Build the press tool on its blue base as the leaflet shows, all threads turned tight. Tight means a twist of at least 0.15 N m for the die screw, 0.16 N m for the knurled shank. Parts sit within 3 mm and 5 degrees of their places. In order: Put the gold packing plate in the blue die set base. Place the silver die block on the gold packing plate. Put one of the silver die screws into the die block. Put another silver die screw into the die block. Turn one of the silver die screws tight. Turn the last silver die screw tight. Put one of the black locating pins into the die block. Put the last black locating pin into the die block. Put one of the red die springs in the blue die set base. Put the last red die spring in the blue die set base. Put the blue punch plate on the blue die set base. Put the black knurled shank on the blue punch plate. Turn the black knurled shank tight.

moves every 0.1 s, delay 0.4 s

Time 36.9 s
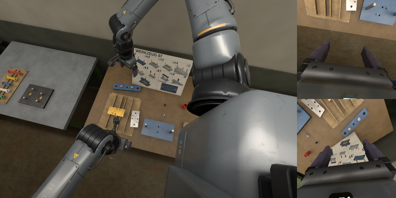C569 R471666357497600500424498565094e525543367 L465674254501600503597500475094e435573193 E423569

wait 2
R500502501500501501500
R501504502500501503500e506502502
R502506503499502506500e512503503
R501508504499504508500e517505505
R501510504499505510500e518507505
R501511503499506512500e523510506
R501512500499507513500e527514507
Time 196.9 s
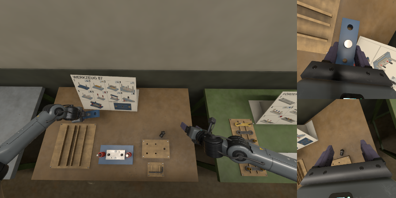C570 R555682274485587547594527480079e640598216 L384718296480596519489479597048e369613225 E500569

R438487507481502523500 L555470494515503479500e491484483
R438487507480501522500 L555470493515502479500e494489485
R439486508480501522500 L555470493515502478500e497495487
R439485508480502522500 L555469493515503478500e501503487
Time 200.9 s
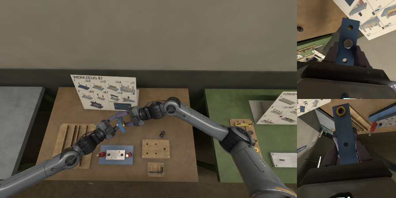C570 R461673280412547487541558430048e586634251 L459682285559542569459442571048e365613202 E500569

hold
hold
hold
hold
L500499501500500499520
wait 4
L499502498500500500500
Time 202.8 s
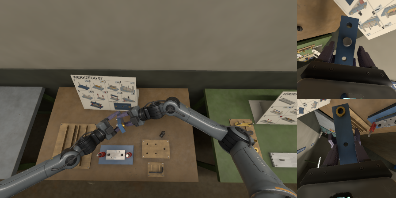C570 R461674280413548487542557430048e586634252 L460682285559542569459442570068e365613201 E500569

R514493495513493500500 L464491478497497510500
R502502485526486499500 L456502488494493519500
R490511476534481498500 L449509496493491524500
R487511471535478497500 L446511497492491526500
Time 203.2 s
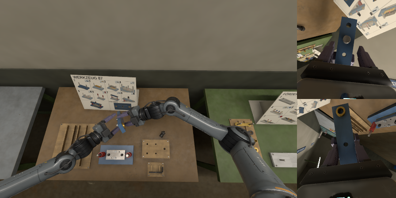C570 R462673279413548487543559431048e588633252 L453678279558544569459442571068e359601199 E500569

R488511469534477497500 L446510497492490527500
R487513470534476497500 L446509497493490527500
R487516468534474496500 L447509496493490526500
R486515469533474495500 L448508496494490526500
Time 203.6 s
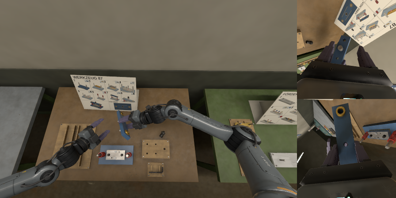C570 R462677272418557490557577472048e589631253 L433679274535564569470438572068e355586201 E500569

R487514471531473495500 L457506497495492522500
R488514471530472495500 L469505497496494516500
R488513471530471494500 L480502500498496510500
R488513471529470494500 L492501500499498505500
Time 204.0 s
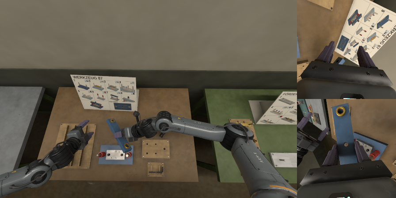C570 R457684259425566492562573529048e584631256 L412683272501577564482437576068e354582202 E500569

R488514472527470494500
R489516473525471494500
R491517479519477495500
R495517489510487498500
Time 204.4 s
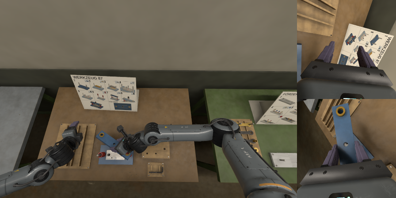C570 R451692246435576496543540581048e572630260 L398685270476577558491438578068e354585202 E500569

R499512498504496500500
R501504500
R500497500
hold
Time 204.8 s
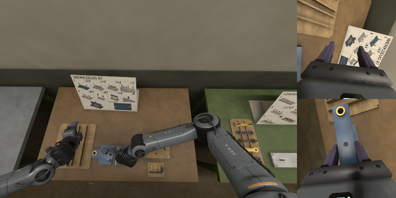C570 R446701234445583500504503600048e555627264 L397685270474577558492438578068e355586202 E500569

R500495501500500502500
hold
R500496500
hold
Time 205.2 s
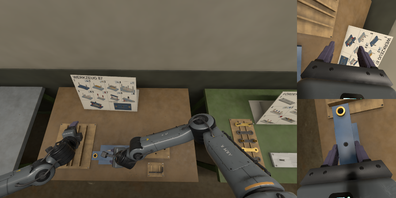C570 R446706233446584501500499600048e553628263 L397685270474577558492438578068e355586202 E500569

hold
R500495501500500502500
R499495500 L499499501
hold
hold
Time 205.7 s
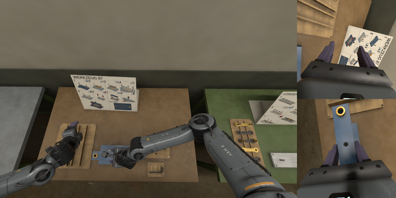C570 R446706233445584501500499600048e553628263 L397685271474577558492438578068e355586202 E500569

hold
hold
R501498501 L499500500
R501500501
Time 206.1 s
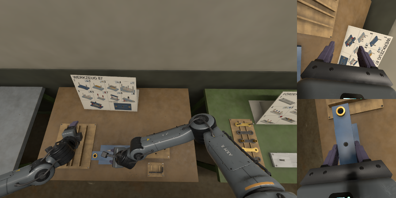C570 R446706233445584501500500600048e554628263 L397685271474577558492438578068e355585202 E500569

R501502501
R501501500
R500501500
R500501501
R500501501
R500501501501499502500
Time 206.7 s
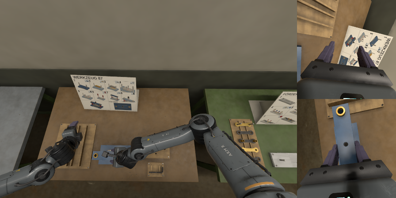C570 R446707234445584501500500600048e554628263 L397685271474577558492438578068e354585202 E500569

R500501501
R500501501
R500501501
R500501501
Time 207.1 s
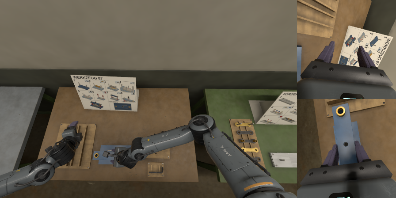C570 R446710233445584501500500600048e554629262 L397685271474577558492438578068e354585202 E500569

R500501501
R500501501
R500502501
R500501501
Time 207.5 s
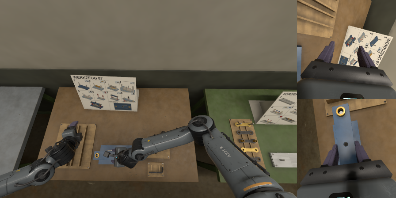C570 R446712233445583501500499600048e553629262 L397685271474577558492438578068e355585202 E500569

R500501501
R500501501
R500501501
R500501501
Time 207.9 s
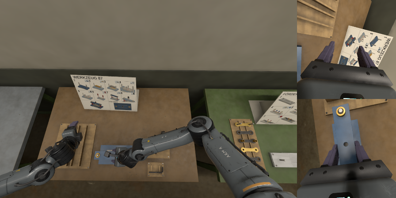C570 R446714233445583501500499600048e553630261 L397685271474577558492438578068e354585202 E500569

R500501501
R500501501
R500501501500500500500
hold
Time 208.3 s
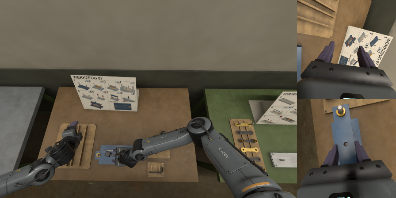C570 R446717233445583501500499600048e552631260 L397685271474577558492438578068e354585202 E500569

hold
R500496500500500501500
hold
hold
hold
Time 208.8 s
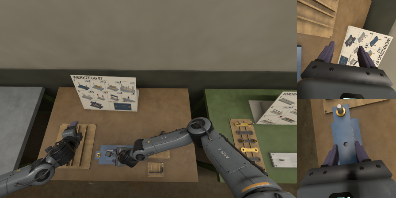C570 R446718233444583500500500600048e552631260 L397685271474577558492438578068e354585202 E500569

R499500500500500500510
hold
hold
hold
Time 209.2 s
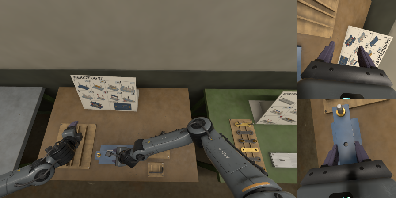C570 R446717233444583500500500600048e553631260 L397685271474577558492438578068e354585202 E500569

hold
hold
R504498501500500499500
R506489504501500499500
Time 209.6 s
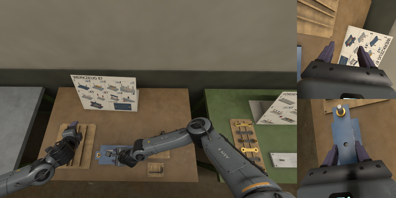C570 R446717233444583500500500600057e552631260 L397685271474577558492438578068e354585202 E500569

R508483513501500499500 L505501500499503501500
R511485531500502498500 L516505499497509503500
R520487546499506497500 L531510499495516506496
R537490539498511496500 L545514498493524509500
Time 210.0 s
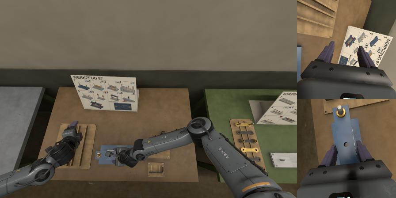C570 R446716234444583500500500600058e553631260 L397685271474577558492438578068e355585202 E500569

R551492527497516494500 L555518495492528510489
R557491519497519494500 L559519495493529510500
R559490517498520494500 L559519496495528510480
R560490514499521494500 L560519495496528510500
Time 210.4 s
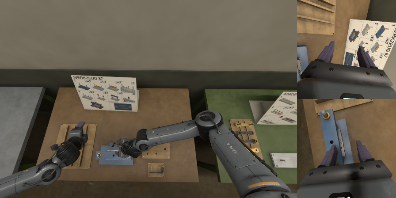C570 R454709248447585504507500600058e559626266 L407688270479579558511443582068e356592200 E500569

R559490513499522495500 L560519495497528510493
R559490513500522496500 L559518496498528509500
R560490512501523496500 L559518496498528509497
R560490510502525497500 L559518495499528509500
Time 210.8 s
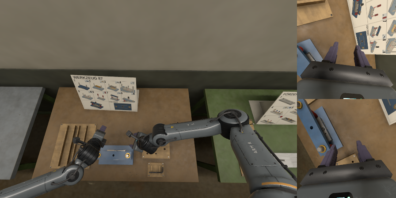C570 R479705257457589514535502594058e579622266 L433696268492583556553456573048e365613199 E500569

R560490508503527497500 L560519495500529509500
R561490507504527498500 L559519495501530509500
R559489508505526500500 L557517496502530509500
R558489507505525501500 L557517495503528508500
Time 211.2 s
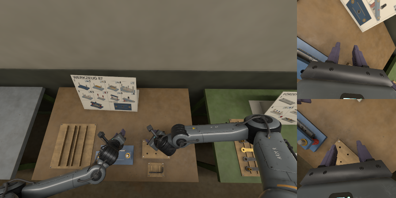C570 R506700262470591528566499575058e600617260 L459705267504584554584468544038e380631203 E500569

R554489506506524501500 L553516495504526507500
R548490505507521502500 L547514496504524506500
R543491506507518502500 L542513497504522505500
R543491507507518502500 L541513497504520505500
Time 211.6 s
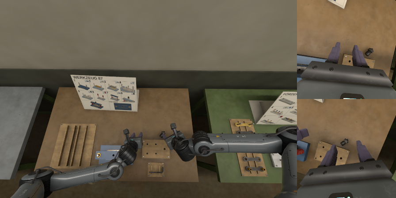C570 R533696266486590542590494543058e620610249 L485713265516584552598481501038e395642211 E500569

R545491506507518503500e512496481 L541516498504520505500
R547490505508518504500e517502464 L541518499505519505500
R540492504508515503500e515502467 L530519501504513503500
R530494504506510502500e509499476 L517518505501507501500
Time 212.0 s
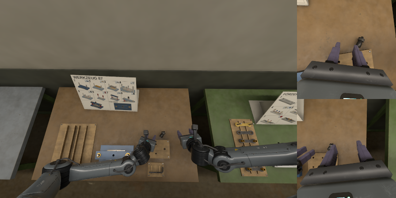C570 R554691268498585553599494512058e629598244 L506720263526583550593491465038e408647219 E500569

R515497503504506501500e506500486 L505512505
L502504502500500500500
L499501500
hold
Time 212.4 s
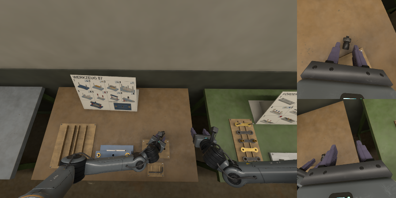C570 R572688269508579560599499488058e636596232 L522728264532582548583500444038e421649225 E500569

R500499501
hold
hold
L501500499
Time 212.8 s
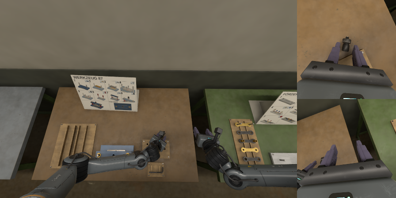C570 R575687269510578562599500485058e637597229 L522730265533582547582500443038e424650225 E500569

hold
hold
hold
L502506504
L504513507
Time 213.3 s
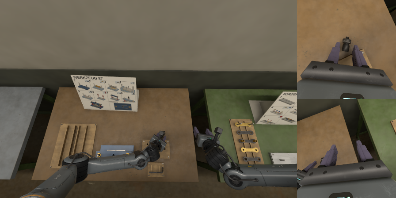C570 R575687270510578562599500485058e637597229 L523730264533582547582500443038e424650225 E500569

L506515508
L505514507
L504512507
L503509506
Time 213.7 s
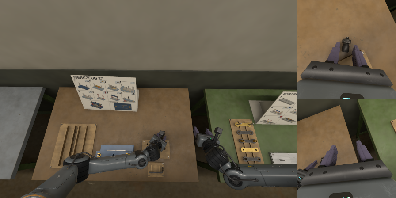C570 R575687270510578562599500485058e637597229 L523732265533582547582500443038e425650225 E500569

L503505503
hold
hold
L499500500
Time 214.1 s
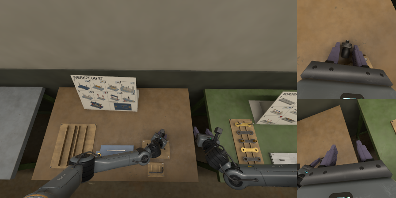C570 R575687270510578562599500485058e637597229 L525738269533582548582500443038e430650225 E500569

hold
hold
L500500500500500500462
hold
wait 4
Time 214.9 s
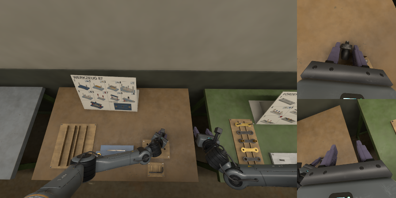C570 R575687270510578562599500485058e637597229 L526739269533582547582500443038e431650225 E500569

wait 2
L498488500499498499500
L495477500498493497500
L487479500496480492500
L480486498494468487500
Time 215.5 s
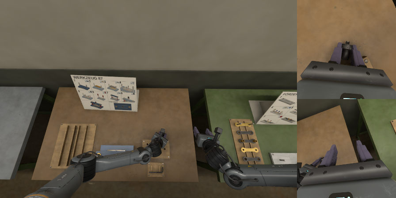C570 R575687270510578562599500485058e637597229 L526739269533582547582500443029e431650225 E500569

L475490497494462484500
L473491498494460482500
L473491498495461481500e497505466
L474491497497461480500
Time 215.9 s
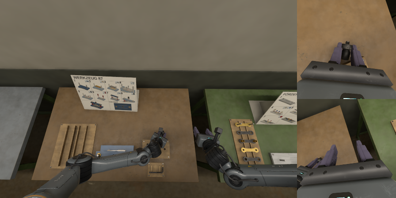C570 R575687270510578562599500485058e637597229 L523732269530582549590493457029e427651223 E500569

L473491496498461480500
L471490497499462479500
L471490497501463478500
L471490496502463477500
